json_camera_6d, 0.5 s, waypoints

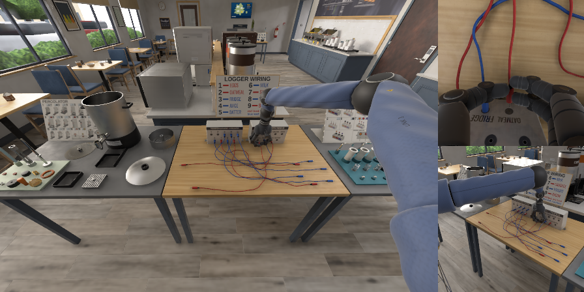R 280 -9 1060, 1 73 69, -100 1 0, 1, tips 0 -14 159, 15 7 161, -15 12 161. Base. Camera 710, 0 -77 -64
{"arm": {"position": [0.280, -0.009, 1.060], "rotation": [0.009, 0.686, -0.728, -1.000, 0.010, -0.003], "gripper": 0.001, "thumb": [0.000, -0.014, 0.159], "index": [0.015, 0.007, 0.161], "middle": [-0.015, 0.012, 0.161]}, "base": [0.000, 0.000, 0.000]}

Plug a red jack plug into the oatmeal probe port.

{"arm": {"position": [0.280, -0.016, 1.067], "rotation": [0.018, 0.698, -0.716, -1.000, 0.015, -0.010], "gripper": 0.000, "thumb": [0.000, 0.003, 0.148], "index": [0.015, -0.007, 0.152], "middle": [-0.015, -0.003, 0.153]}, "base": [0.000, 0.000, 0.000]}
